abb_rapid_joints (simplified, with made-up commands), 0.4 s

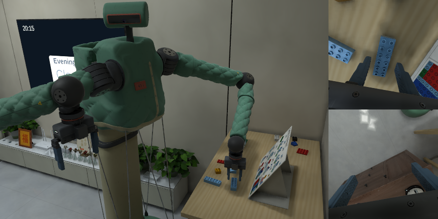R joints -55 76 73 129 95 -109 27, 440 -595 537, 0 0 -100, 0 100 0, 110. L joints 61 55 -103 117 56 -67 7, 544 243 51, 0 1 -100, 91 42 0, 49. Torso joints 848. Base. Camera 1145 -990 970, -62 70 -35, 76 65 -4
T_ROB_R: MoveAbsJ [-54.6,75.9,73.4,129.2,95.0,-108.9,27.2], v10, fine, tool0;
T_ROB_R: g_MoveTo 110.0;
T_ROB_L: MoveAbsJ [61.5,54.6,-103.4,117.2,55.7,-67.0,6.7], v10, fine, tool0;
T_ROB_L: g_MoveTo 49.4;
Set_torso [848.3];
Set_base [0.0,0.0,0.0];

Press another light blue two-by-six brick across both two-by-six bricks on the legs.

T_ROB_L: MoveAbsJ [59.7,53.6,-103.7,114.9,54.4,-65.5,6.5], v80, fine, tool0;
